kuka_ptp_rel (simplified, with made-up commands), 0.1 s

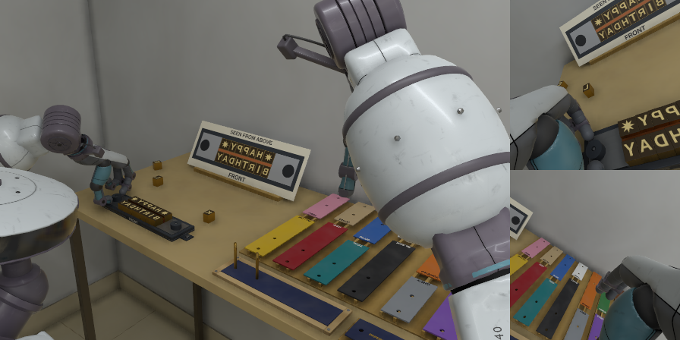R joints 163 62 -61 109 -88 110 -133, 650 -321 287, 0 0 -100, 100 0 0, 119, tips 21 -14 152, 30 130 154, 6 130 155. L joints 138 82 -68 131 72 -90 61, 661 383 12, 2 0 -100, -97 -25 -2, 18, tips 24 -31 133, 26 -85 135, 9 -54 93. Torso joints 77. Base. Camera 24 -616 562, 71 59 -38, 64 -77 1

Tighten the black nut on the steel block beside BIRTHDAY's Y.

L: PTP_REL {A1 -0.03, A2 -0.06, A3 0.01, A4 -0.10, A5 -0.03, A6 0.01, A7 -0.04}
L: GRIP(18.3)
